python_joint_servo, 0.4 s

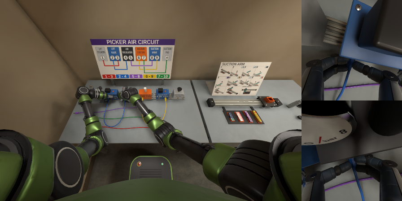R joints -38 31 68 26 -52 125, 612 230 34, 32 11 -94, -15 -97 -17, 5, tips 0 -9 126, 12 13 132, -12 14 130. L joints 28 21 84 53 -101 79, 612 373 35, 31 -11 -95, 17 -97 16, 5, tips 0 9 126, 12 -13 132, -12 -14 130. Torso joints 629. Base. Head 0 56. Camera 106 3 773, 56 0 -83, 0 -100 0
right.servo_j([-0.672, 0.543, 1.181, 0.449, -0.914, 2.182])
right.gripper.move(0.005)
right.move_thumb(0.000, -0.009, 0.126)
right.move_index(0.012, 0.013, 0.132)
right.move_middle(-0.012, 0.014, 0.130)
left.servo_j([0.497, 0.365, 1.468, 0.926, -1.764, 1.382])
left.gripper.move(0.005)
left.move_thumb(0.000, 0.009, 0.126)
left.move_index(0.012, -0.013, 0.132)
left.move_middle(-0.012, -0.014, 0.130)
torso.move(0.629)
base.move(0.000, 0.000, 0.000)
head.move(0.000, 0.971)

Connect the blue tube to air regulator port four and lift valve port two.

right.servo_j([-0.673, 0.542, 1.181, 0.446, -0.913, 2.185])
right.gripper.move(0.030)
right.move_thumb(0.000, -0.025, 0.129)
right.move_index(0.012, 0.022, 0.131)
right.move_middle(-0.012, 0.022, 0.130)
left.servo_j([0.497, 0.365, 1.467, 0.925, -1.763, 1.382])
left.gripper.move(0.029)
left.move_thumb(0.000, 0.023, 0.130)
left.move_index(0.012, -0.023, 0.131)
left.move_middle(-0.012, -0.022, 0.130)
